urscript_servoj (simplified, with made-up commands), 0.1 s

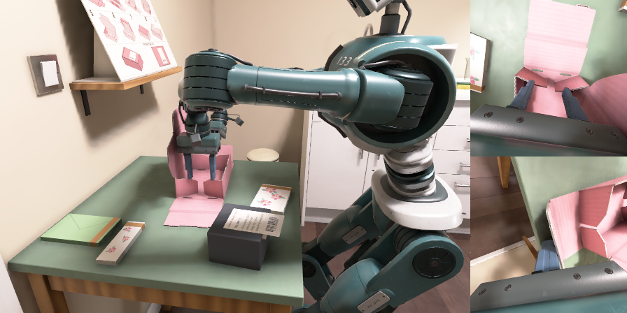R joints 71 50 -85 79 105 -65 18, 520 -224 799, 2 46 -89, -9 88 46, 0. L joints 98 19 -111 89 99 -72 -19, 472 54 850, 0 0 -100, 100 6 0, 56. Torso joints 336. Base. Camera 186 785 1217, 23 -90 -37, -97 -24 -2
right: servoj([1.2459, 0.8640, -1.4865, 1.3862, 1.8385, -1.1418, 0.3097])
right: rq_move(255)
left: servoj([1.7103, 0.3280, -1.9338, 1.5518, 1.7234, -1.2629, -0.3347])
left: rq_move(125)
set_torso([0.336])
set_base([0.000, 0.000, 0.0000])

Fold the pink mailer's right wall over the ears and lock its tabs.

right: servoj([1.2707, 0.8409, -1.5059, 1.4088, 1.7864, -1.1461, 0.3855])
left: servoj([1.6884, 0.3244, -1.9490, 1.5506, 1.6990, -1.2304, -0.3247])
left: rq_move(127)
set_torso([0.335])
set_base([0.000, 0.000, 0.0004])
